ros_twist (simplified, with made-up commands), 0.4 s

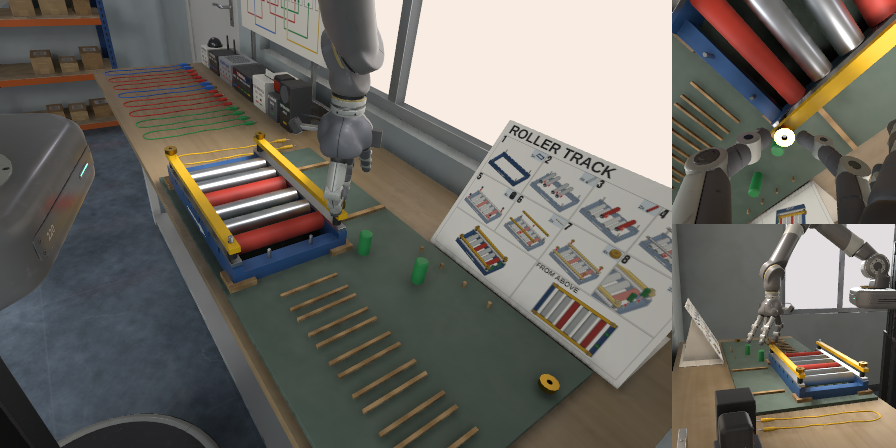R 538 252 946, 1 0 -100, 46 89 0, 33, tips 0 -29 176, 30 124 157, 0 27 178, -30 125 156. Base. Camera 341 -391 1363, 24 78 -58, 97 -24 8

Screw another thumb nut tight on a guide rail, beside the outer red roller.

twist: {linear: {x: 0.000, y: 0.000, z: -0.001}, angular: {x: -0.01, y: 0.01, z: 1.98}}
gripper: {position: 0.033}
thumb: {thumb_x: 0.000, thumb_y: 0.000, thumb_z: 0.000}
index: {index_x: 0.000, index_y: 0.000, index_z: 0.000}
middle: {middle_x: 0.000, middle_y: 0.000, middle_z: 0.000}
ring: {ring_x: 0.000, ring_y: 0.000, ring_z: 0.000}
cmd_vel: {linear: {x: 0.000, y: 0.000}, angular: {z: 0.000}}
